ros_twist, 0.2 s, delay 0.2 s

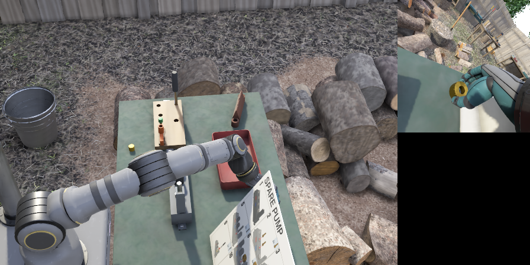R 609 201 71, -1 0 -100, 87 -50 -1, 31, tips 13 17 104, 20 60 105, 5 59 105. Base. Camera 351 -682 1194, 6 73 -68, 100 -9 -1

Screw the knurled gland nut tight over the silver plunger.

twist: {linear: {x: -0.059, y: 0.024, z: -0.001}, angular: {x: 0.00, y: 0.00, z: 0.37}}
gripper: {position: 0.016}
thumb: {thumb_x: 0.000, thumb_y: 0.000, thumb_z: 0.000}
index: {index_x: 0.000, index_y: 0.000, index_z: 0.000}
middle: {middle_x: 0.000, middle_y: 0.000, middle_z: 0.000}
cmd_vel: {linear: {x: 0.000, y: 0.000}, angular: {z: 0.00}}
